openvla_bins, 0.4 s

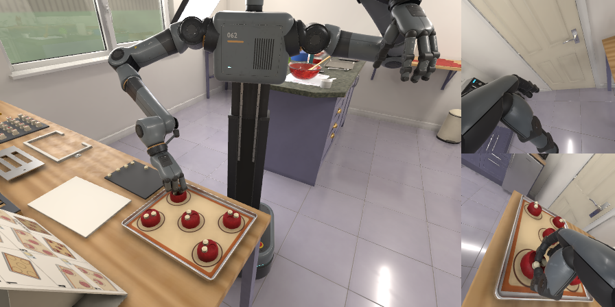R -183 124 815, -1 85 53, 61 43 -67, 3, tips 17 31 107, 25 57 109, 6 44 64, -13 42 57. L 384 -201 575, -3 85 53, -11 -53 84, 96, tips 17 13 122, 29 -106 123, 6 -107 125, -18 -107 121. Base. Camera 572, 2 -85 -53

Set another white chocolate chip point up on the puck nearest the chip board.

122 116 127 128 128 128 32 128 125 128 128 134 128 128 128 131 128 128 131 128 128 128 128 128 128 255 128 128 128 128 128 128 128 128 128 128 128 128 128 128 128
